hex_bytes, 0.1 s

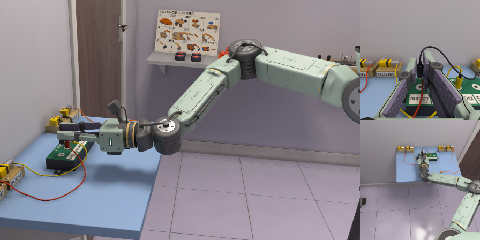R -254 370 801, -99 7 8, 8 0 100, 10. Camera 459, 2 37 93, 100 -6 0

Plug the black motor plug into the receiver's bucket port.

7F0801801800800800FFF
